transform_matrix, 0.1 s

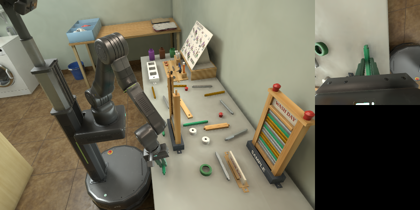R 375 -398 33, 26 -2 -97, -96 7 -26, 14. Base. Camera 361 -923 814, 3 79 -62, 99 -11 -9
matrix: -0.076 -0.963 0.258 0.375 -0.997 0.075 -0.016 -0.398 -0.004 -0.258 -0.966 0.033; gripper: 0.014
base: 0.000 0.000 0.000

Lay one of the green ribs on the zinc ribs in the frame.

matrix: -0.076 -0.963 0.257 0.376 -0.997 0.075 -0.015 -0.396 -0.005 -0.257 -0.966 0.083; gripper: 0.000
